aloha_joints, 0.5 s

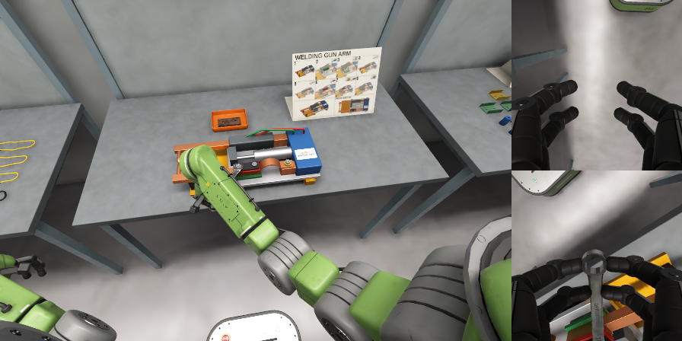R joints -34 17 21 67 129 129 110, 504 62 99, 8 -4 -100, 56 83 1, 18, tips 17 -18 131, 18 15 130, -18 12 130, -18 -14 130. L joints 57 -16 66 63 60 -148 4, 304 532 165, 0 0 -100, -100 -1 0, 45, tips 19 31 146, 18 -31 146, -18 -31 147, -18 31 146. Torso joints 822. Base. Head -9 54. Camera 105 -11 826, 57 -9 -81, -15 -99 0
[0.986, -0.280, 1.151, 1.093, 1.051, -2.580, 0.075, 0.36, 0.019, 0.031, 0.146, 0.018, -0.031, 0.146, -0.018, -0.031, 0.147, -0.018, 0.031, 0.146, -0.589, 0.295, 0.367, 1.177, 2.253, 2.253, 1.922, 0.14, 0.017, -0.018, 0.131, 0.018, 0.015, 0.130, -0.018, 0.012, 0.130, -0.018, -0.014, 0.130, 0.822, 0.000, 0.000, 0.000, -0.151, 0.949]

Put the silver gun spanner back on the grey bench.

[0.987, -0.276, 1.148, 1.091, 1.051, -2.579, 0.073, 0.36, 0.019, 0.031, 0.146, 0.018, -0.032, 0.146, -0.018, -0.031, 0.147, -0.018, 0.031, 0.146, -0.606, 0.364, 0.328, 1.126, 2.261, 2.228, 2.032, 0.02, 0.018, -0.001, 0.121, 0.021, -0.010, 0.113, -0.015, -0.012, 0.110, -0.015, 0.011, 0.114, 0.822, 0.000, 0.000, 0.000, -0.151, 0.949]
